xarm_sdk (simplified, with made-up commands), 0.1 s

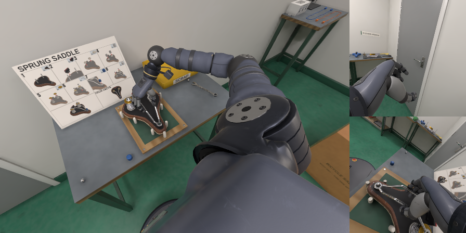R 475 -315 898, -12 -2 -99, 23 97 -4, 38, tips 15 16 124, 21 73 125, 4 64 125, -12 71 121, -28 93 108. L 530 280 1135, 80 -19 -57, -46 -81 -37, 36, tips 15 -11 124, 16 -81 125, 6 -43 75, -10 -40 66, -22 -39 60. Base. Head -50 53. Camera 98 -57 1416, 38 -46 -80, -77 -64 0
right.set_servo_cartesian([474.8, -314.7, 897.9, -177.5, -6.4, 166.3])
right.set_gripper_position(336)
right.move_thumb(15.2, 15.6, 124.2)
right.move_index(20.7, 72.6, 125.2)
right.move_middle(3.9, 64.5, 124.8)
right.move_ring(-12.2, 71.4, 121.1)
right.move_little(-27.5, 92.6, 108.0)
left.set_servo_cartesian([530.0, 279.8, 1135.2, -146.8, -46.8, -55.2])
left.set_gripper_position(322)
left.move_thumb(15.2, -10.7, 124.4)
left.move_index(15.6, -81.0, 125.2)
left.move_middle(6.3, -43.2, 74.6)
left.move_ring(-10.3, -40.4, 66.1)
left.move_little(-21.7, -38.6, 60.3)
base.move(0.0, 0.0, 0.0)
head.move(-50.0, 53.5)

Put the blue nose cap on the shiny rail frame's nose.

right.set_servo_cartesian([475.6, -315.6, 919.7, -177.5, -6.4, 165.8])
right.set_gripper_position(544)
right.move_thumb(15.2, 7.7, 124.2)
right.move_index(20.7, 83.4, 125.1)
right.move_middle(3.9, 84.5, 124.8)
right.move_ring(-12.2, 84.4, 121.1)
right.move_little(-27.5, 100.4, 104.8)
left.set_servo_cartesian([534.9, 239.4, 1101.6, -150.6, -46.2, -61.4])
left.set_gripper_position(207)
left.move_thumb(15.2, -21.7, 124.4)
left.move_index(15.6, -76.0, 125.2)
left.move_middle(6.3, -43.2, 74.5)
left.move_ring(-10.4, -40.6, 66.0)
left.move_little(-21.4, -38.6, 60.2)
head.move(-49.9, 53.5)
